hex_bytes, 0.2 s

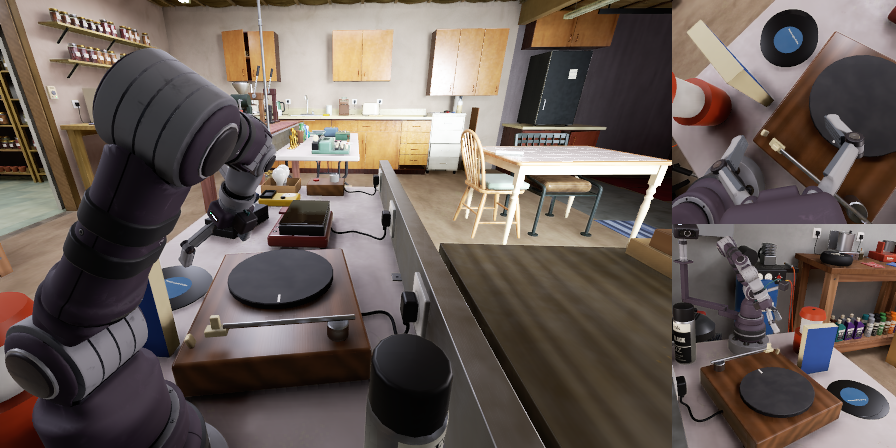R -186 215 423, -47 83 31, 55 0 83, 91. Camera 424, 0 38 93, 100 0 0

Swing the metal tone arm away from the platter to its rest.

done
